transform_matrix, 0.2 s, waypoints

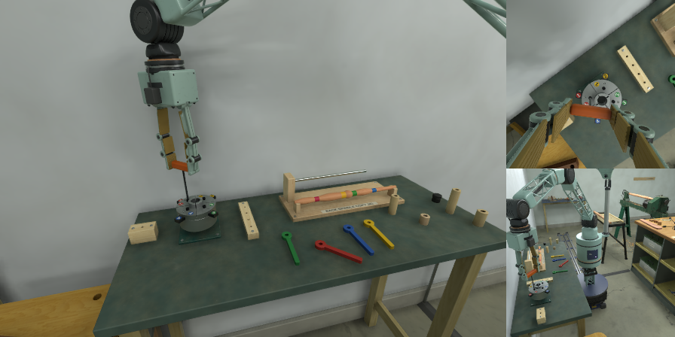R 773 -567 1076, 0 0 -100, -72 69 0, 73. Base. Camera 699 93 1325, -17 -90 -40, -98 21 -4
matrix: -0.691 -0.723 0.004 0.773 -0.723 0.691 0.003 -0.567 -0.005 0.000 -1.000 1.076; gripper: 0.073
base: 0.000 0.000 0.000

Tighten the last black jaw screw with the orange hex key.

matrix: -0.402 -0.916 0.002 0.773 -0.916 0.402 0.004 -0.567 -0.005 0.000 -1.000 1.076; gripper: 0.064
